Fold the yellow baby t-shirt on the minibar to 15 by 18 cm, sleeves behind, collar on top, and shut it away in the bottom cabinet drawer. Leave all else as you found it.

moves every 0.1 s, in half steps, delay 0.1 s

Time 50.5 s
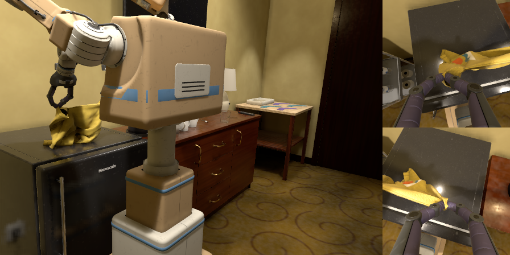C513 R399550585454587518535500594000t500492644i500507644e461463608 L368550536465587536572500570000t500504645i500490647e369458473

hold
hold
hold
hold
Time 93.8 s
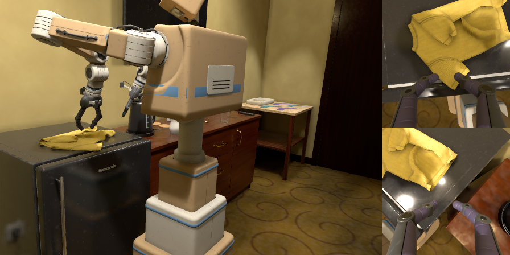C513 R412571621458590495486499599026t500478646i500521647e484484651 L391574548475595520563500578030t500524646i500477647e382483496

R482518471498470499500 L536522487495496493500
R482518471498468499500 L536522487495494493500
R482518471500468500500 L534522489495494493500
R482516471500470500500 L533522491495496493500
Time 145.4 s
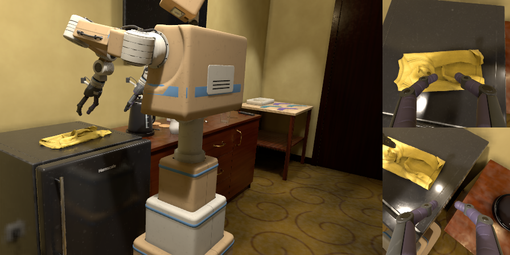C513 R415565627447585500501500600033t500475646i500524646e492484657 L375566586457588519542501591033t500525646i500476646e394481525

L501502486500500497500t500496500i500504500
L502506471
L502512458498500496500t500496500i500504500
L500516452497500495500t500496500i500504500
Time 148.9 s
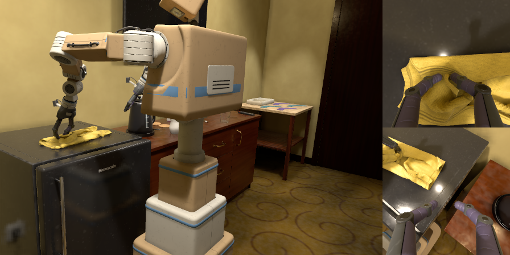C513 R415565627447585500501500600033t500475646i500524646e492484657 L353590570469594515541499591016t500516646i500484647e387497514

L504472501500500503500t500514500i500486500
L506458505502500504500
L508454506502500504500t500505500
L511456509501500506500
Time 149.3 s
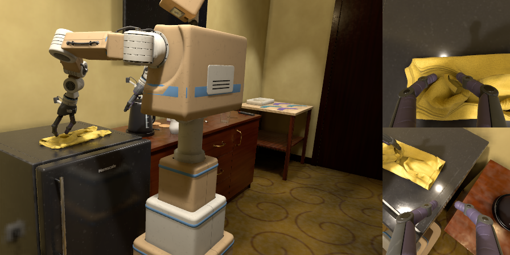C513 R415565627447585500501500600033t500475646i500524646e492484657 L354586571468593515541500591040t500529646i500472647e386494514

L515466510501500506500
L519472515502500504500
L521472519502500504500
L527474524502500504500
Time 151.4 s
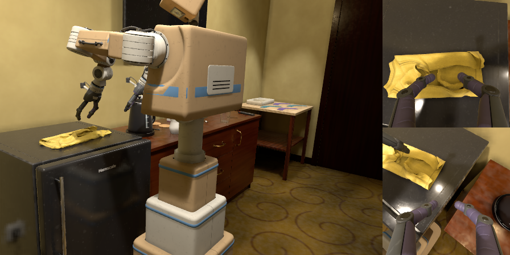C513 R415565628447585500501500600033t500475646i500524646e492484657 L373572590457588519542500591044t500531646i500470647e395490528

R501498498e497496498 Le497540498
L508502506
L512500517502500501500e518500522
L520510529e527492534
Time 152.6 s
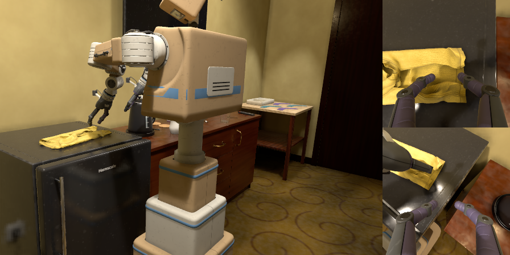C513 R415566628447585500501500600033t500475646i500524646e492483657 L381582606454586521541500591044t500531646i500470647e409502541

L506536515
L504524508
hold
hold
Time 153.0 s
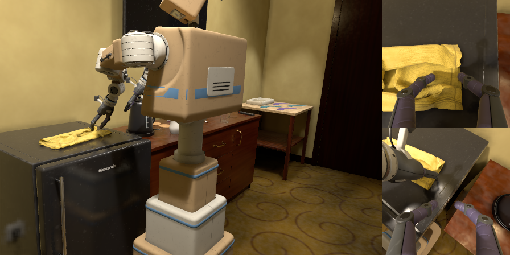C513 R415566628447585500501500600033t500475646i500524646e492483657 L381589610454586521541500591044t500531646i500470647e415507545

hold
hold
hold
L501496493
hold
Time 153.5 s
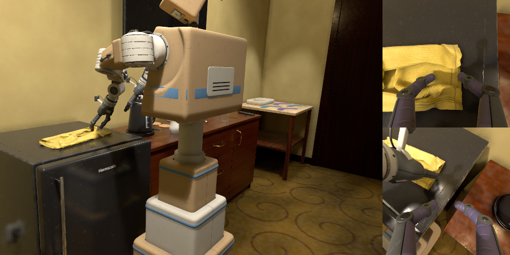C513 R415566628447585500501500600033t500475646i500524646e492483657 L381589610454586521541500591044t500531646i500470647e414507545

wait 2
L501498496
hold
L500500497
hold
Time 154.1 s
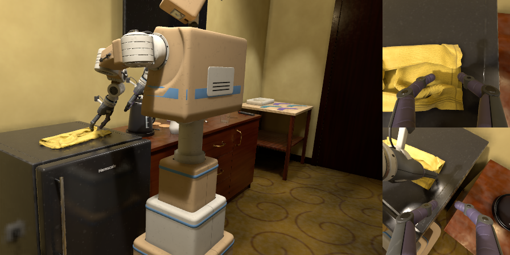C513 R415566628447585500501500600033t500475646i500524646e492483657 L381589609454586521541500591044t500531646i500470647e414507544

hold
L501498496
hold
L501500496
L500500497
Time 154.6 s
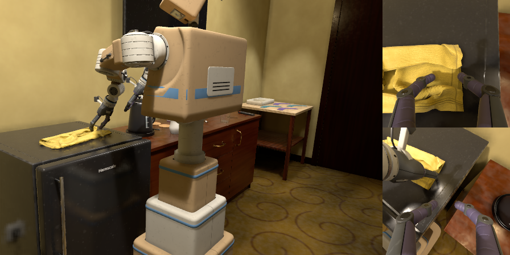C513 R415566628447585500501500600033t500475646i500524646e492483657 L381589609454586521541500591044t500531646i500470647e414507545

L498500496
Le501512498
L501498496
L501500496
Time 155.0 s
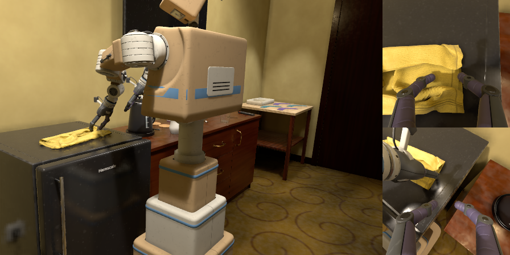C513 R415565628447585500501500600033t500475646i500524646e492483657 L380590610454586521541500591044t500531646i500470647e415509544

L500500497
hold
L501500496
L498500496
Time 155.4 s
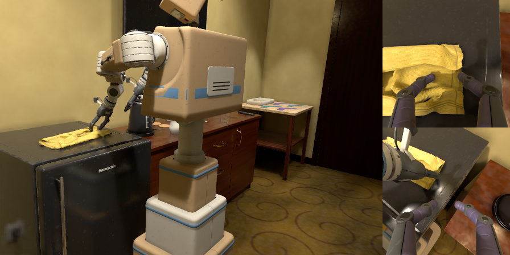C513 R415566628447585500501500600033t500475646i500524646e492483657 L380590610454586521541500591044t500531646i500470647e415509544

L498500496
L501500496
hold
hold
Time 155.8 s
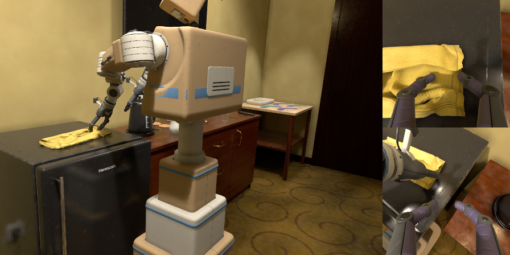C513 R415566628447585500501500600033t500475646i500524646e492483657 L380591610454586521541500591044t500531646i500470647e416510545

hold
L502496494502504501500
L502498494500506503500
L502498494500508503500
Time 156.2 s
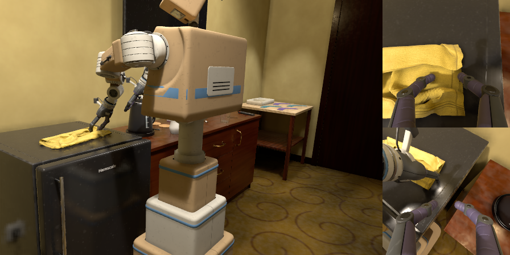C513 R415566628447585500501500600033t500475646i500524646e492483657 L380591610453586523543500590044t500531646i500470647e415510544

L504500495500512503500
L502500494502512504500
L503500492503512502500
L505498494502510501500e483506486
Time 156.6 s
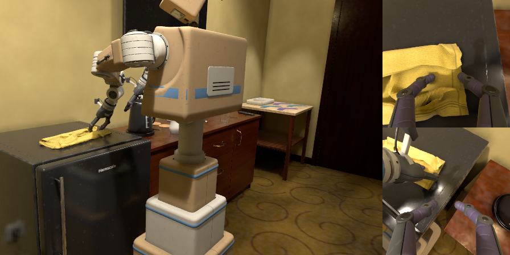C513 R415566628447585500501500600033t500475646i500524646e492483657 L380592610453584527550500587044t500531646i500470647e411510542

L504498495502508501500
hold
hold
hold
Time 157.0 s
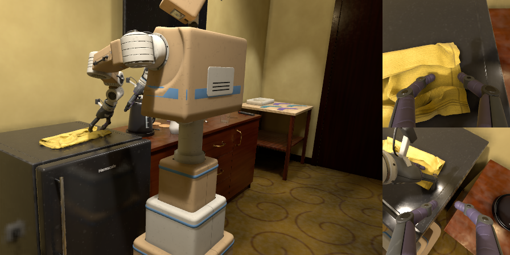C513 R415566628447585500501500600033t500475646i500524646e492483657 L381592610454584529554500584044t500531646i500470647e408510539

hold
L500500497
hold
L500500497
L500500497
L500500497
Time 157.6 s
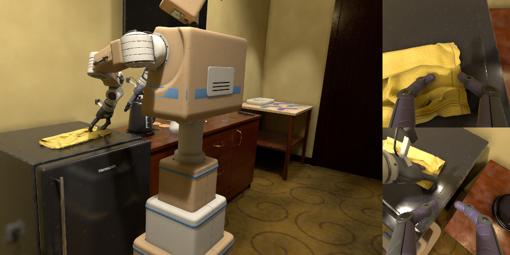C513 R415566628447585500501500600033t500475646i500524646e492483657 L381593610454584529554500584044t500531646i500470647e408511539

L500500497
hold
Li500499500
L500500497
hold
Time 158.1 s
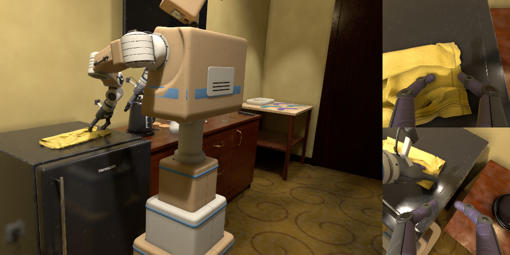C513 R415565628447585500501500600033t500475646i500524646e492483657 L380593610454584529554500584044t500531646i500470646e409511540

hold
L501502496
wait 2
L500502497i500499501
hold
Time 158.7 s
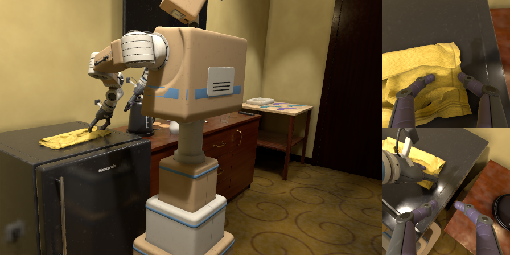C513 R415566628447585500501500600033t500475646i500524646e492483657 L380593610454584529554500584044t500530646i500470646e409511540

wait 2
Lt500496500i500504500
hold
Lt500496500i500504500
Lt500496500i500504500
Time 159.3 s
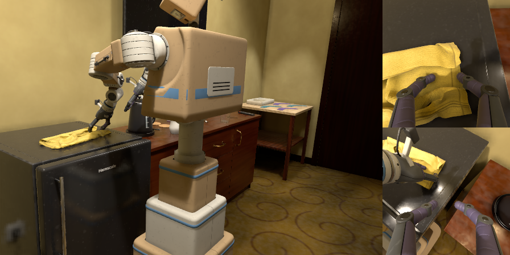C513 R415566628447585500501500600033t500475646i500524646e492483657 L380593610454584529554500584040t500528646i500471646e409511540

Lt500496500i500504500
Lt500496500i500499500
Lt500496500
Lt500496500
Lt500495500
hold
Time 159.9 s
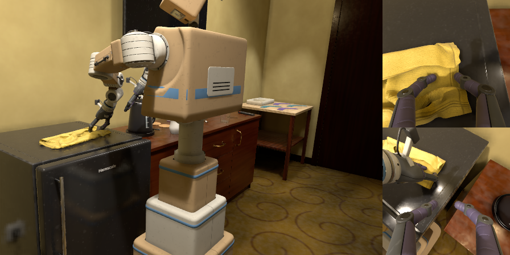C513 R415566628447585500501500600033t500475646i500524646e492483657 L380593610454584530554500584034t500523646i500473646e409511540

Lt500495500
Lt500495500
Lt500495500
Lt500495500
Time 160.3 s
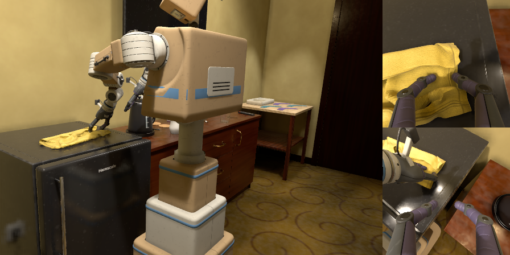C513 R415566628447585500501500600033t500475646i500524646e492483657 L380593611454584530554500584029t500518646i500472646e409511540

Lt500495500
Lt500495500
L498504493t500495500
Lt500495500
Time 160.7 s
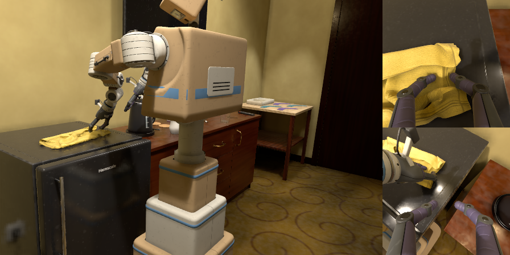C513 R415566628447585500501500600033t500475646i500524646e492483657 L380593611454584530554499584025t500514646i500472646e409511540

L501504493t500495500
Lt500494500
Lt500494500
L499504492t500494500
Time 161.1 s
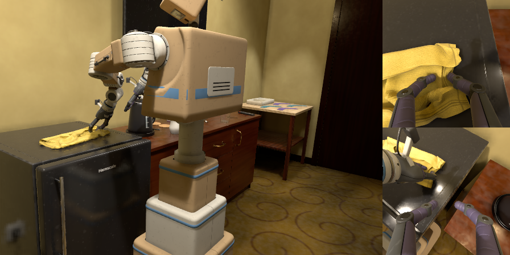C513 R415566628447585500501500600033t500475646i500524646e492483657 L380593611454583530554499584020t500509646i500472646e409511540

Lt500494500i500499501
L499504492t500494497i500508499
Lt500484491i500526492
L501502493t500476483i500540482
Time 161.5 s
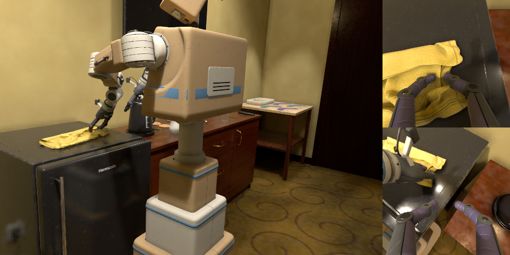C513 R415566628447585500501500600033t500475646i500524646e492483657 L380593611454584530554500584013t500502646i500473646e409511540

Lt500476483i500538480
L502500497
L501500496500500500500t500477484
hold
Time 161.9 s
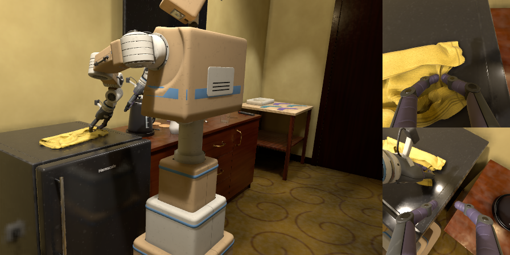C513 R415566628447585500501500600033t500475646i500524646e492483657 L380594610454584529554500584001t500498643i500480644e409511540

L501502496
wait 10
L500502497
hold
hold
